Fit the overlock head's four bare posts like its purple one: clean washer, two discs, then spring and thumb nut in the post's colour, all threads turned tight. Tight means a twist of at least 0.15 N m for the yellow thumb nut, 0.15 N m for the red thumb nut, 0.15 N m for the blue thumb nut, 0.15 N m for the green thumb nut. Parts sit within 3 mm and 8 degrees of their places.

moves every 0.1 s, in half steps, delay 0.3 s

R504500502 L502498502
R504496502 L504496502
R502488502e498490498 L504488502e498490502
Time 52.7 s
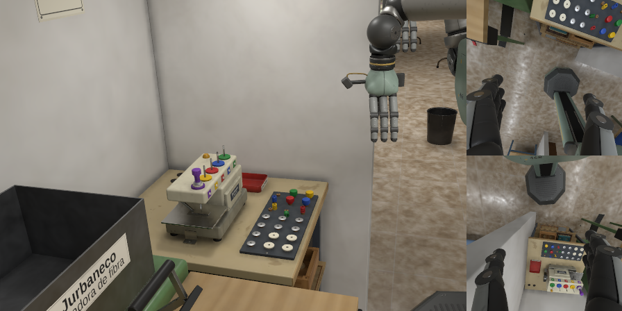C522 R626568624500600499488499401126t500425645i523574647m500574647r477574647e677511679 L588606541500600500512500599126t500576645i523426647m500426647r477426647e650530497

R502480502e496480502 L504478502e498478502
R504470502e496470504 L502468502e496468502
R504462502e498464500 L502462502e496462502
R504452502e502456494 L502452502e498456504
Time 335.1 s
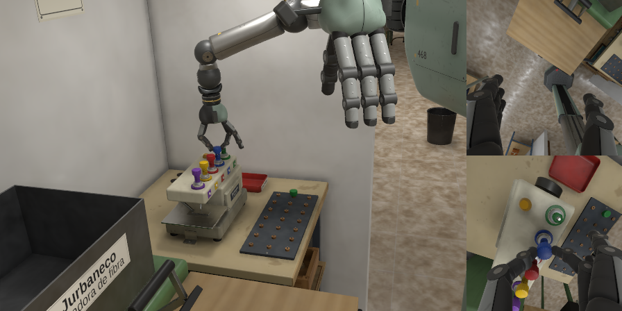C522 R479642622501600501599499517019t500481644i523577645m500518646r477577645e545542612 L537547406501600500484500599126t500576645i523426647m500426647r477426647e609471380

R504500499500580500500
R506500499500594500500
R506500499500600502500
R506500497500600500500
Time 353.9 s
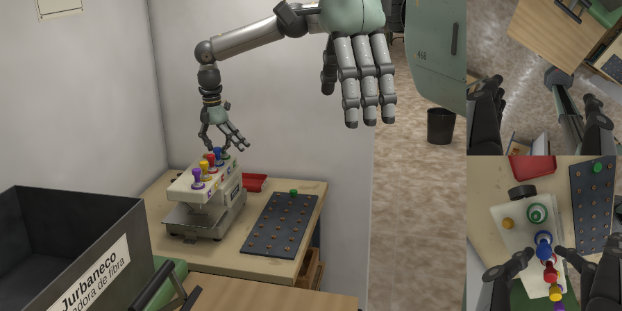C522 R479643622502600499596498471032t500474645i523600631m500524646r477602629e546545613 L537547406501600500484500599126t500576645i523426647m500426647r477426647e609471380

R502496498500396500500t500501500i500502498m500499500
R504496497500394500500t500504500m500496500
R503496495500398500500
R504498497500416500500t500504500m500496500
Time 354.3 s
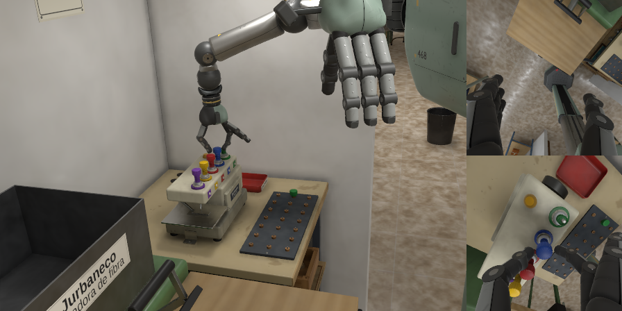C522 R479643622501600501587499549032t500474645i523600631m500524646r477602629e545541612 L537547406501600500484500599126t500576645i523426647m500426647r477426647e609471380

R502498498500440502500t500504500m500496500
R502498498500468502500t500504500m500496500
Rt500504500m500501500
Rt500502499m500495498r500500501
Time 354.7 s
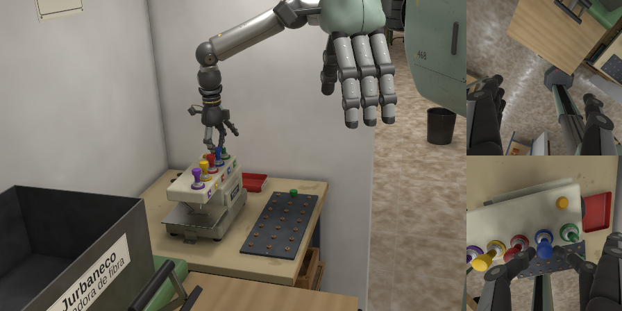C522 R479643622501600502536498593025t500478644i523600632m500521646r477602629e545539613 L537547406501600500484500599126t500576645i523426647m500426647r477426647e609471380

Rt500508497i500500499m500486495r500496503
Rt500513495i500497502m500476491r500494505
R504496499t500514495i500494504m500476490r500494505
R504496499500514500500t500514495i500495504m500476490r500494505
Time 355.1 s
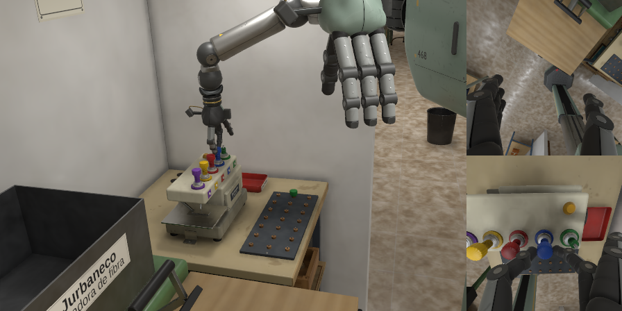C522 R479643622500600502528498596023t500480645i523600632m500520646r477603629e545538613 L537547406501600500484500599126t500576645i523426647m500426647r477426647e609471380

R502496498500542500500t500515494i500497502r500494505
R502496498500570500500i500499501r500493505
R504496499500590500500r500493504
R504496499500602500500i500498501r500493504
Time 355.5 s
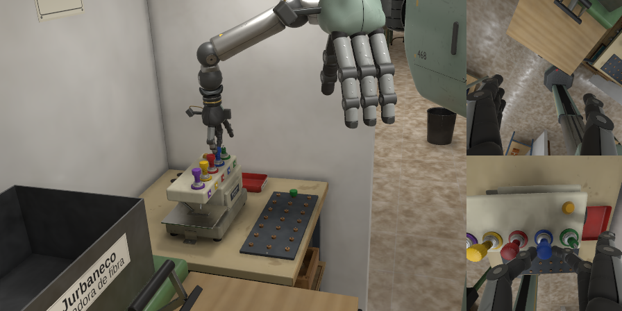C522 R479643622500600502536498593020t500480644i523590639m500518646r477596635e545539613 L537547406501600500484500599126t500576645i523426647m500426647r477426647e609471380

R504498499500608500500i500499501r500493504
R504498499500608500500i500499501r500493504
R504496499500606500500i500498501r500493504
R506498499502606500500i500499501r500493503
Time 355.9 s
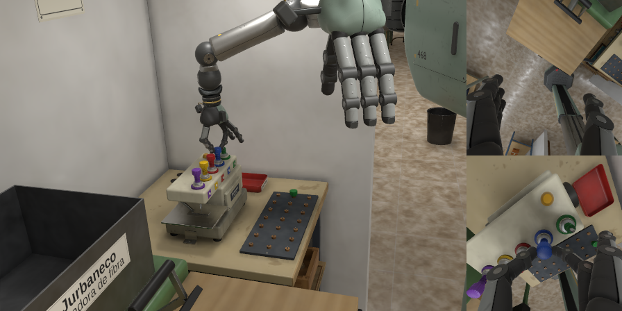C522 R479643622501600501588499548020t500480644i523589640m500518646r477587640e545543612 L537547406501600500484500599126t500576645i523426647m500426647r477426647e609471380

R506498499502608500500
R506498499500608500500e498506498
R506498499500608500500
R508498498500608500500
